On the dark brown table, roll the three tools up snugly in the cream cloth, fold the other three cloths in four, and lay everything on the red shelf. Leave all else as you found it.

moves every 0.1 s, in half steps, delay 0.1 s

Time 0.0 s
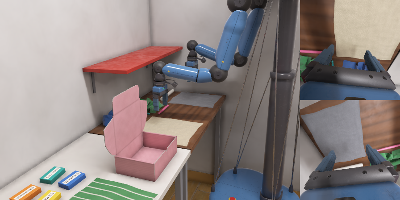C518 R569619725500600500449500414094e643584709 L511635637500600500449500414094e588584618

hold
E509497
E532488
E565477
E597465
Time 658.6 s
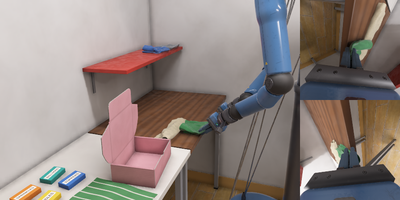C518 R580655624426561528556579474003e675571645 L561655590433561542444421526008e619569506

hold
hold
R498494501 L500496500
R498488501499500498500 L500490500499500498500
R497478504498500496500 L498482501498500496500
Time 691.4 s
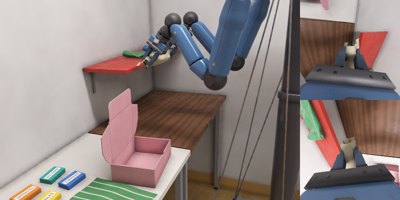C518 R521559638448579531568561459029e609569617 L494559592445579527432439541029e567571538

R463454512504508507500 L452456521503508505500
R461460513503510505500 L446460523502510503500
R457466514501510506500 L443466525502510503500
R457474514500510504500 L443474525501508502500
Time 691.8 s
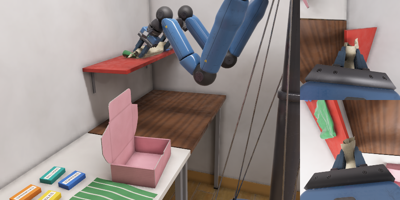C518 R513550641447576537562565456029e599565617 L482549597443576533438435544029e557567544

R457484514499510503500 L444484524500508500500
R456492512496510498500 L443494525497510495500
R456498512493510492500 L441498526495510491500
R455500510490510492500 L441500526492510491500
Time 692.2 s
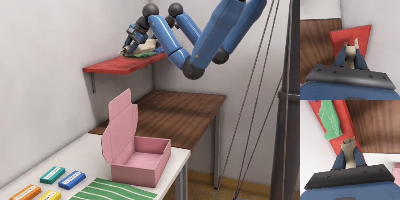C518 R503547644451577540560564451029e589559617 L469547602447577535440437549029e546561549

R456500512490510492500 L441502526491510489500
R459500513489508490500 L447502524490508487500
R466504513487506487500 L458504523487506487500
R472508512485504486500 L465508519484504484500
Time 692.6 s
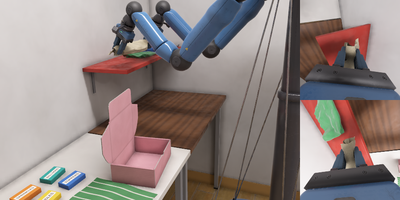C518 R493548647461584537561554442029e578551620 L456548608457584533439446558029e534552555

R474512511483504487500 L470512516483504482500
R477514509485502486500 L476512514486502485500
R483512507487502487500 L481512511487502487500
R489508504490502492500 L490510506490502492500
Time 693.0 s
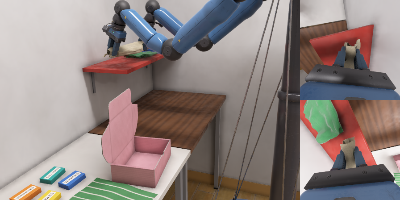C518 R487551649472592527565539435029e570543624 L450551611469592523435461565029e525542560

R494504501494500497500 L495506503495500496500
R499500498497500499500 L500500500498500497500
hold
R502498499
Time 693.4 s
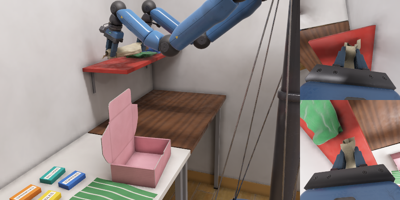C518 R486552650476594524566534433029e567539626 L448552612472594520434466567029e522538563

hold
hold
hold
hold
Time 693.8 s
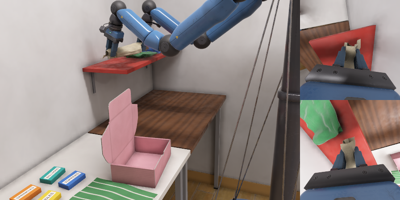C518 R486552650475594524566534433029e567539626 L448552612472594520434466567029e522538562

hold
hold
R501500497 L502502499499500498500
R500506496496500498500 L501506497498500497500
R497512495494500494500 L498512497494500494500
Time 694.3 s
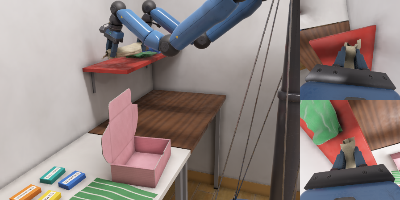C518 R486552649476594524566534433029e567539626 L448552612473594520433467567029e522537563

R495514496490500492500 L496516498490500492500
R495518499489500490500 L497516499489500490500
R494518501489500490500 L497516502489500490500
R491514505490500492500 L492514507491500489500
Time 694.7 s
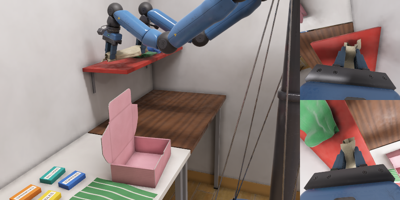C518 R485557649484597516569523431029e565536628 L447557611480597512431478569029e520533564

R489512509491500493500 L489512513493500492500
R487510513494502497500 L488510514494500494500
R485510514495500496500 L489510516494500494500
R485508514495500496500 L487508517
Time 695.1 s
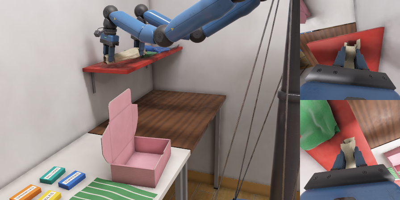C518 R482559651488599511569516430029e563532630 L445559614485599507430485570029e517527567

R485508514 L486508515498500497500
R485508514497500499500 L486508515498500497500
R485508514 L487506517
R484508516 L485508518
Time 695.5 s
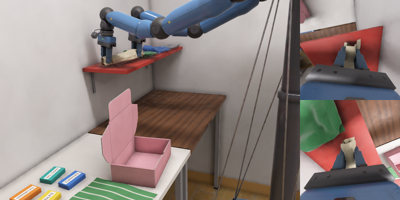C518 R479562655491599508570512429029e560526633 L441562617488599505430488571029e514519570

R483508515 L485508518500500500500
R489508509500500500500 L491508512499500498500
R497508502499500498500 L498508504
R504508495496500498500 L505508497498500497500
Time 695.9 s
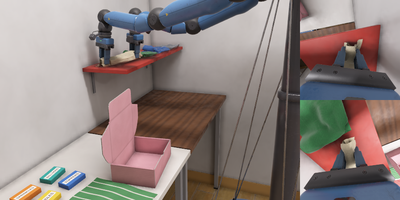C518 R476564658492599508570512429029e558521634 L438564620489599504430489571029e511509572

R509506488496500498500 L511506491495500496500
R512506486496500498500 L513502490
R512502488 L513502490499500498500
R507500491499500498500 L509502492499500498500
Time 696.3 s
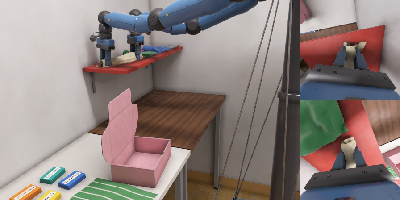C518 R478566656494600505570508429029e558523634 L440566618491600502430492571029e512512572

R505500492
L503500498
hold
hold
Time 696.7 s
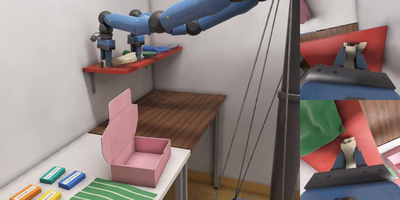C518 R479566655495600505570507429029e558523634 L441566617491600501430493571029e512512572

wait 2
R501500497
R501502497 L503502501
R501504497 L503504501
L503504501
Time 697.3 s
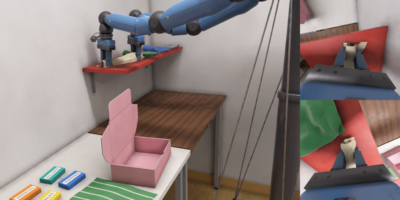C518 R479567655495600505570507429029e558523634 L441566617491600501430493571029e512513572

R501502497
L503502501
hold
hold
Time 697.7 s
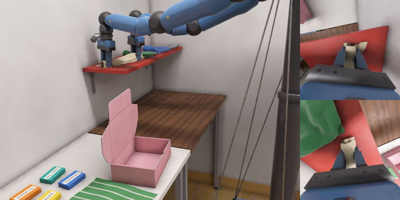C518 R479567655495600505570507429029e558523634 L441567617491600501430493571029e512513572

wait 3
R500500496500500500510 L500500500500498500510
R500500496500500500511
L503498501
L503498501
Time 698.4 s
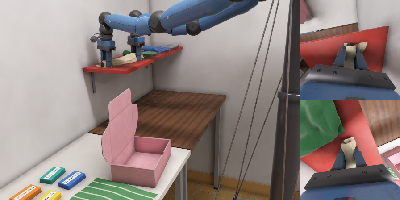C518 R479567655495600505570507429030e558523634 L441567618491600501430493571036e512513572

hold
R502498499500500500505 L499498498500500500506
hold
R500498500500500500506 L502498499500500500505
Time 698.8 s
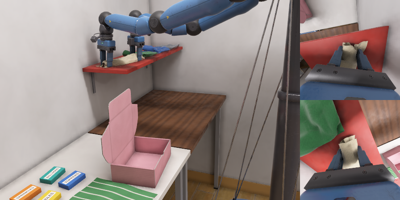C518 R478567655495600505570507429045e558523634 L441567618491600501430493571045e512513572

L502498499
R500498500500500500506 L500498500500500500506
R502496499 L500496500
R503494501500500500503 L500494500500500500504
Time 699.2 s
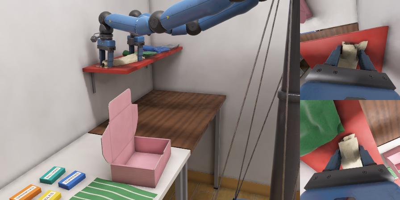C518 R478567655495600505570507429057e558522634 L441566618491600501430493571056e512513572

R503492501501500502500 L502492499501500502500
R500488500502500503500 L502488499504500502500
R502484499504500502500 L502484499504500502500
R502480499504500502504 L501478497504500502504
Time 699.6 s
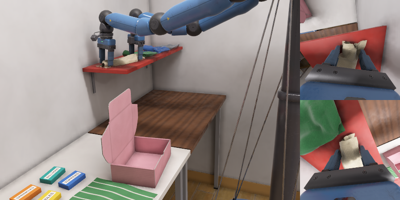C518 R478565655493600506570509429060e558523634 L441564618490599503430491571060e513514571

R501476497505500504500 L502476499505500504500
R501472497506500506500 L502474499506500506500
R503470498508500509500 L503470498508500509500
R505470497512500512500 L504470495512500512500
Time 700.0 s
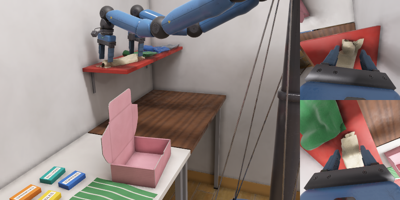C518 R479558654488599511569516430064e560526632 L441558617485599508430484570064e515521569

R508470493514500512500 L508468493513500513500
R511466491514500512500 L511468491513500513500
R514468485514500512500 L515468486514500512500
R518470483515500514500 L518470483515500514500
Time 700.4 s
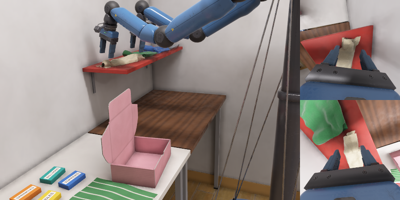C518 R480552653480596520567529432064e562531629 L443552616476596516432471568064e517528567

R519472482516500516500 L519472482516500516500
R519476482514500515500 L519478482515500514500
R512486488508500509500 L512486488510500508500
hold
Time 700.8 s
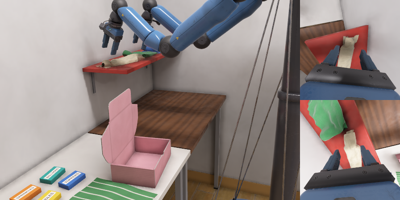C518 R484547649469590530563543436064e567539624 L447546612466590527436456564064e522539561

hold
R499502503
hold
R500500500500500500503 L502500499500500500503
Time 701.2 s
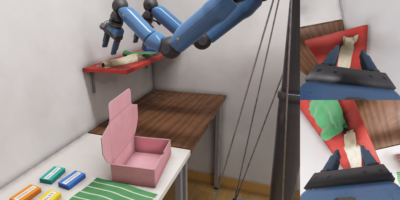C518 R484547649469590531563544436064e568540623 L447546612465590527436456564064e523539561

R497500499 L504500502499500498500
R492502498496500498510 L505502509498500497510
R483506499492498495500 L507506519497502490500
R472512500490496494510 L507512528495502487510
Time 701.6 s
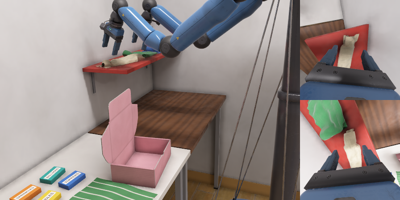C518 R482547648470591528564541435074e566538624 L448547614469591526435459565074e522537562

R467518499486496492500 L506518534495500484500
R464520498483494491506 L507522535494500482505
R466524497483494491500 L507524535493500481500
R470528497483498491504 L505528532493502481505
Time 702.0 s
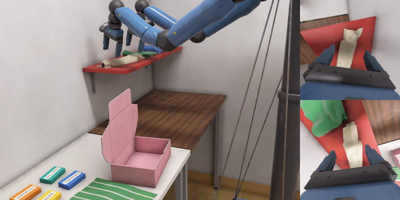C518 R475551648475595518569530434090e562532626 L449551621480595522431470566089e520532566

R474530495483498491500 L506530526494502482500
R480530493484498493500 L506530522494502482500
R488524495489500493500 L504524514495502487500
R494518497492500495500 L503518505496500493500
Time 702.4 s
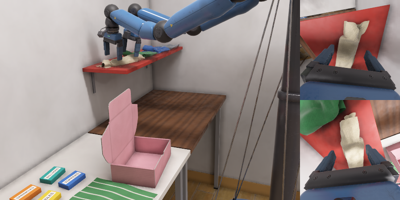C518 R470558647482598506571517432094e557522630 L450558626494598518429483568094e517523570

R496510498 L502510503
R502504499499500498500 L503504501497500499500
R502500499
L502500499500500500500
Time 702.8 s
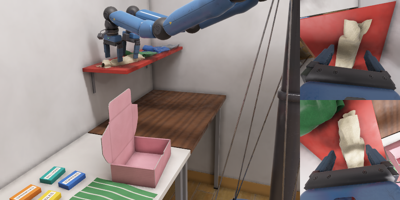C518 R469561647484599503571514431094e556519631 L450560627496599515429486569094e516520572

hold
hold
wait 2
L501498497
hold
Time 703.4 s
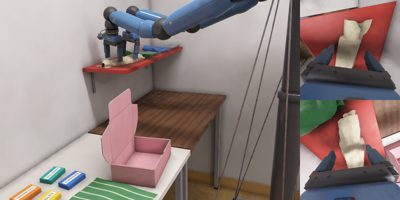C518 R469561647484599503571514431094e556519631 L450560627496599516429486569094e516520572

hold
hold
R503506498496500498500 L502506499498500497500
R505512497494500494500 L502514496494500494500
R503516498494500494500 L502516496494500494500
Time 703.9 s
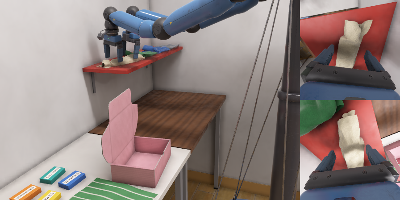C518 R470562647485599501572512431094e555518631 L450562626498599514428488569094e515518572

R501516497494500494500 L503516498494500494500
R502516496495500496500 L503516498495500496500
R502514499496500498500 L502514499496500498500
R503514501 L502510499
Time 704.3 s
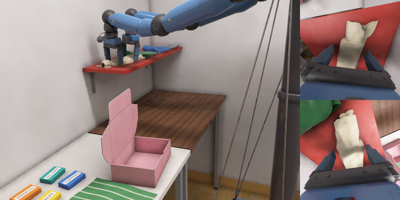C518 R470565646489599498572506431094e554515632 L451565626501599510428494569094e514515573

R502506499 L500506500
R502504499 L500506500
hold
hold
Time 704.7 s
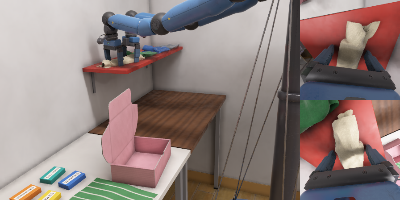C518 R470567646490599497572506431094e554515632 L451567626502600510428495569094e514515573

R500498500500500500497 L502498499500500500497
R500500500
L500500500
hold
